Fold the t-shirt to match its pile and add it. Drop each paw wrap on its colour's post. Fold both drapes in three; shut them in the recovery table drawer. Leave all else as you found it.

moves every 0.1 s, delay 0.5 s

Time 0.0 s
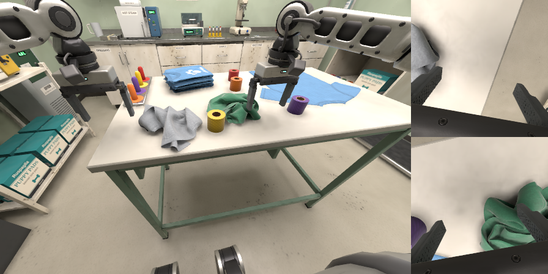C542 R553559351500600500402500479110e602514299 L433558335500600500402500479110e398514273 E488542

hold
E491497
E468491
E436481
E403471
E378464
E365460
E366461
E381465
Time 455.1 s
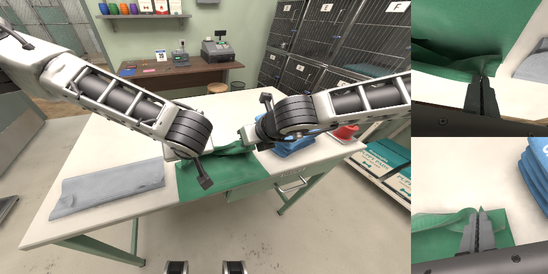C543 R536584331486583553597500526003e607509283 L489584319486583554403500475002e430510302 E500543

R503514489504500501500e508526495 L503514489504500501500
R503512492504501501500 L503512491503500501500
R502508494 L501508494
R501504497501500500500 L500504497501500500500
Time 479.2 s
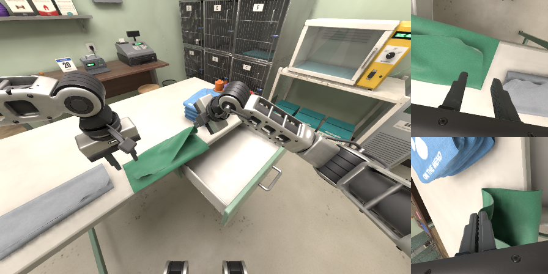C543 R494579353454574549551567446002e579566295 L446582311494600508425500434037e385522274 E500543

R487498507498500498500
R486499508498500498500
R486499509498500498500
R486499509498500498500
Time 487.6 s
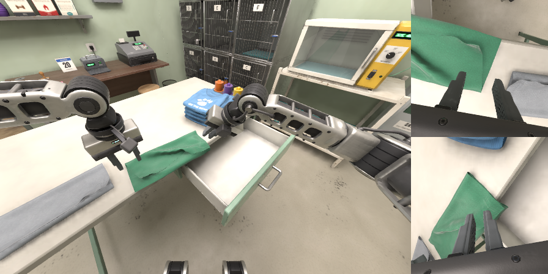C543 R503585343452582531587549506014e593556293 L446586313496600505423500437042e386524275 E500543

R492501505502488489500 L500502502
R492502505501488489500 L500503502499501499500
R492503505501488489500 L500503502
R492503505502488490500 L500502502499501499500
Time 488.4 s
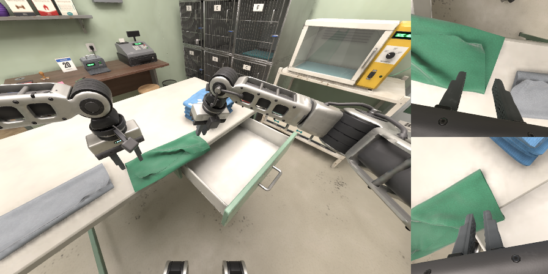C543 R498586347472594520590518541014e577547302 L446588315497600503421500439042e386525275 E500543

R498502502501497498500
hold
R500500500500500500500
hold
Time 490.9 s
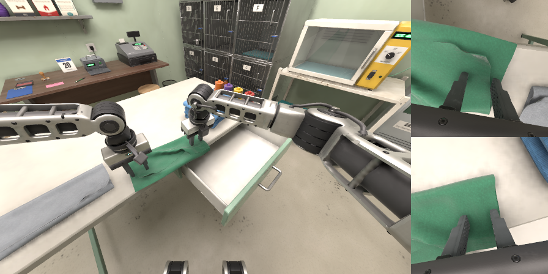C543 R493600350487598518580500560029e563548305 L448601316498600502420500440029e388529279 E500543

R496503497500500501494 L503502502500501500494
R496503497499500500496 L504502502
R496503497499500500497 L504502503500500499497
hold
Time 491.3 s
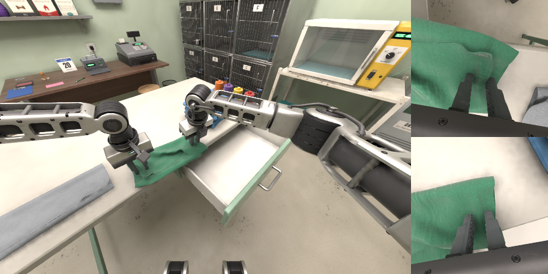C543 R491600349488598518580499560014e562548305 L449600317498600503420500440014e389529280 E500543

hold
R500503499499500500497
L500502500499500500497
hold
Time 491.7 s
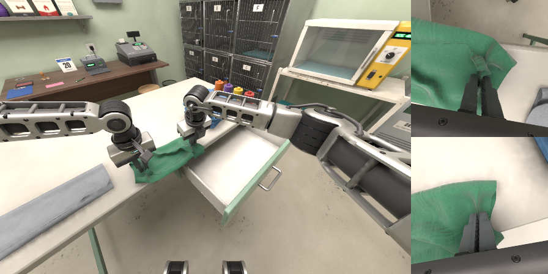C543 R490600348487597518580500560003e561548305 L450600318498600503420500441006e390529281 E500543

hold
R499500499 L500499500
R499496499 L501496501
R499492499 L501491501
R499488499 L501488501
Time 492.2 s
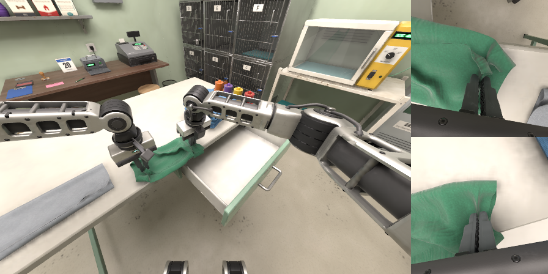C543 R489600347487597518580500560002e561548305 L451600318498600503420500440005e391529282 E500543

R499486499 L501487500
R499487499 L501487501
R499490499 L501490501
R499493499 L501494501
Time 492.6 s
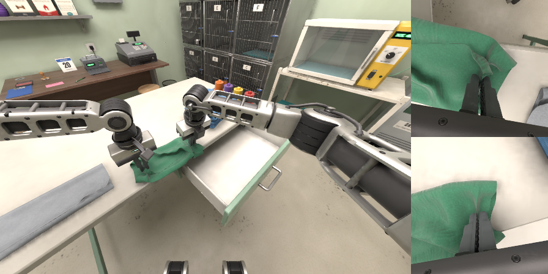C543 R489599347487598517580500559002e561547304 L451600318498600502420500440005e391529282 E500543

L501497501
hold
hold
hold
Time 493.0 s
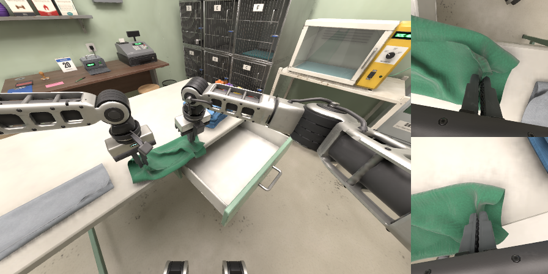C543 R489594347487598517580500560002e561545305 L451594318498600502420500440005e391527281 E500543

R500496500 L500496499
R500491500 L500491499
R501485500 L500485500
R501483500 L500482500
R501482500 L500481500e500489498
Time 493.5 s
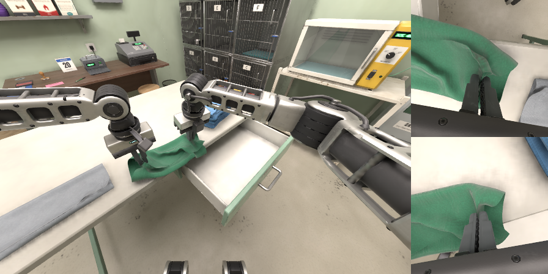C543 R489592346487598517580500560002e561544305 L452592319498600502420500440005e391526282 E500543

R501481500 L500481500
R501481500 L500481500
R500481500 L500481500
R500482500 L500481500
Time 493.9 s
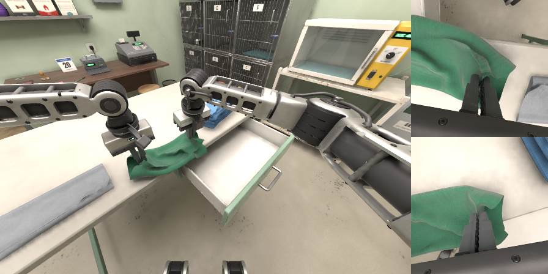C543 R489588346487598517580500560002e561542305 L452589318498600502420500440005e391525281 E500543

R501482500 L500482499
R501482500 L500481500
R500482500 L500482500
R501486500 L500486500
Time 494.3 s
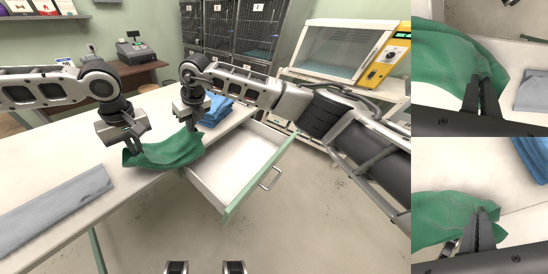C543 R489580346487598517580500559002e561538306 L452580318498600502420500440005e391521280 E500543

R501491500 L500490499
R500495500 L501495500
hold
hold
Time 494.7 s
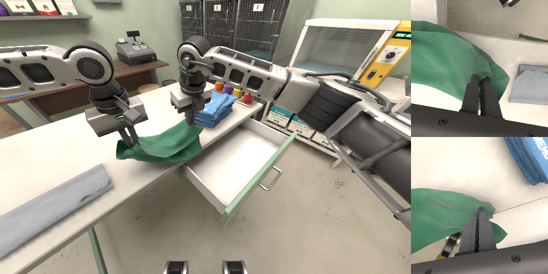C543 R489572346487598517580501559002e560533306 L452572318498600502420500440005e391518280 E500543

hold
hold
hold
R501503499500499500500 L501503498
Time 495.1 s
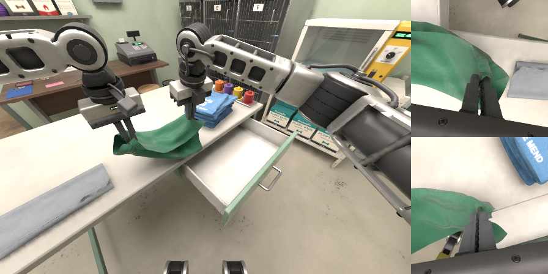C543 R490567346487598517580500559002e560531306 L452567318498600502420500440005e391516280 E500543

R502507499 L502507497500499500500
R502511498500498500500 L504510495500498500500
R502513498500498500500 L505513494500497500500
R502514498500498500500 L505514494
R502514498500498500500 L505514495500498500500
R501514499501497500500 L503514497500497500500
R500514500 L501514498e500502501
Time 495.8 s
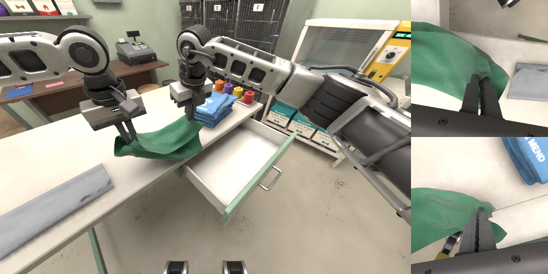C543 R490569346487598517580500560002e561532306 L452569318498600502420500440005e391517280 E500543

R500514500500498500500 L500514499500498500500
R500515501 L500514499
R500515501500499500500 L499515499500499500500
R500515501500498500500 L499515500500498500500
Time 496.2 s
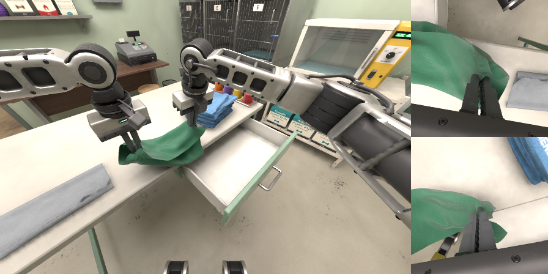C543 R491575345486598517578500563002e563535306 L455574315498600502422500437005e391519281 E500543

R499515501 L499515500
R498515502500499500500 L500515500500499500500
R498515503500499499500 L499515499501498500500
R498515503500498500500 L499515499
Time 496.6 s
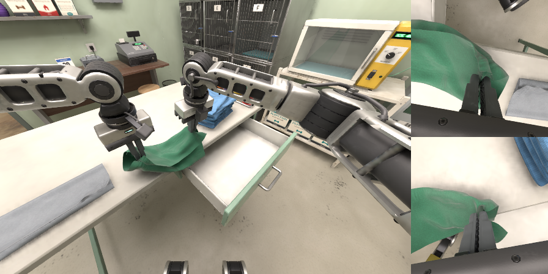C543 R491581345485598517576500565002e563539306 L455581315498600502424500435005e392521281 E500543

R498512502 L499512500500499500500
R498508502 L500508500
L500504500
R500501500
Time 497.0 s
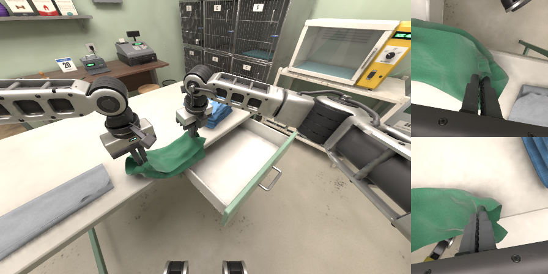C543 R490588346485598516574500567002e563542305 L454588314498600502425500433005e391524282 E500543

hold
hold
R500502500 L500501500
R500504500 L500503500
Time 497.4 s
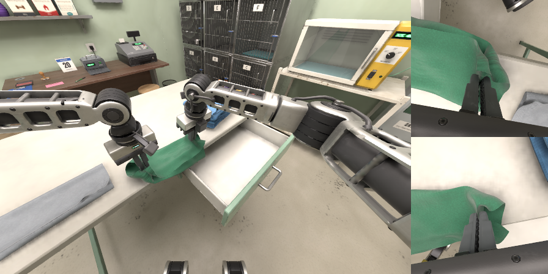C543 R489593347485598516573500568002e562544305 L454593314498600502427500432005e391526282 E500543

R500507500 L500504500
R500508500 L500505500
R500508501 L499505500
R500508501 L499505500
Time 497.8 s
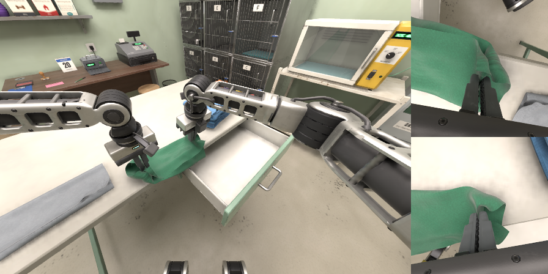C543 R489593347485598516573500568002e562544305 L454593314498600502427500432005e391526282 E500543

R500506500 L500504500
R500505499 L500503500
R500502500
R500501500
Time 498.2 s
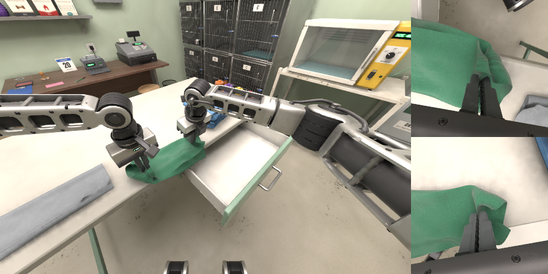C543 R489596347485598516573500568002e562546305 L454595314498600502427500432005e391527282 E500543

hold
hold
L498500497500500500540
L495501495
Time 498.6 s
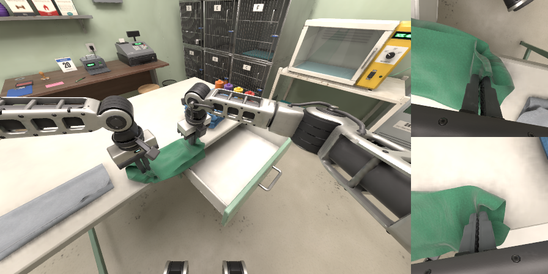C543 R489599347485598516573500568002e562547305 L454597314498600502427500432005e391528282 E500543

L494501494
L494501494
L494501494
L494500494e496497494
hold
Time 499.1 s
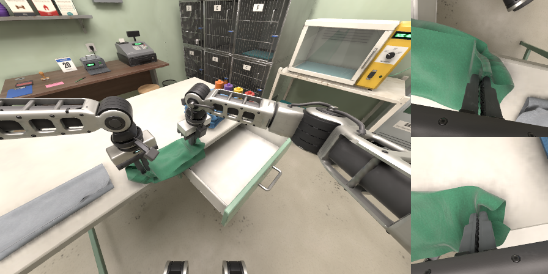C543 R489599347485598516573500568002e562547305 L453597313498600502427500432019e391528282 E500543

L499500500
hold
L500501500
hold
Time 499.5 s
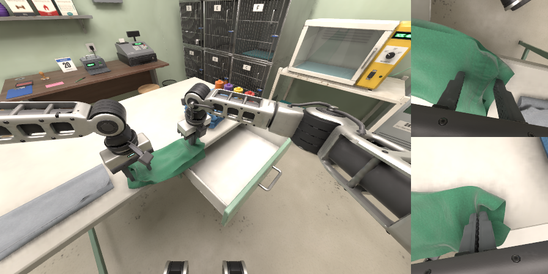C543 R489599347485598516573500568002e562547305 L451597311498600502427500432045e388528279 E500543

hold
L500503499
L500506499
L500506497
L499505495
L497503492
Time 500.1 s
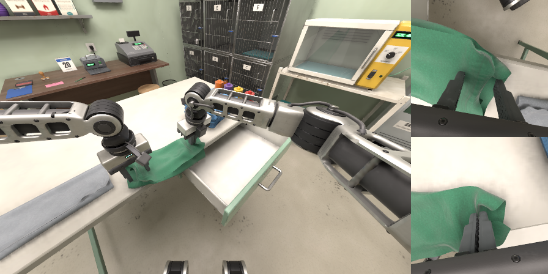C543 R489598347485598516573500568002e562547305 L450597310498600502427500432045e388527278 E500543

L495501490
L493500489
L493500488
L493500488
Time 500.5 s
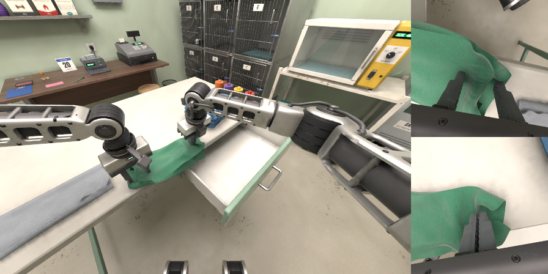C543 R489598347485598516573500568002e562547305 L450599309498600502427500432045e388528278 E500543

L493500489
L492500489
L492500489
L494500492
